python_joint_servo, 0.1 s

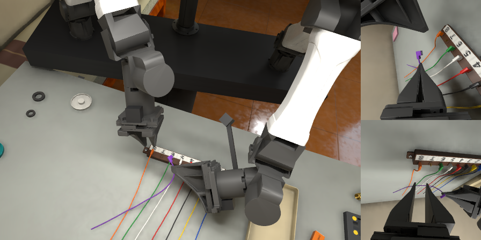R joints 39 17 120 9 103 40, 388 -42 72, 56 18 -81, 1 97 23, 19. L joints 15 44 103 0 33 68, 446 26 75, 6 -89 -46, -54 35 -76, 0. Camera 675 -2 601, -56 4 -83, -10 99 11
right.servo_j([0.689, 0.291, 2.097, 0.158, 1.791, 0.704])
right.gripper.move(0.019)
left.servo_j([0.260, 0.771, 1.800, 0.008, 0.574, 1.188])
left.gripper.move(0.000)

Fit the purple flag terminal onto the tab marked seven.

right.servo_j([0.613, 0.251, 2.141, 0.100, 1.618, 0.626])
left.servo_j([0.276, 0.784, 1.819, -0.111, 0.543, 1.143])
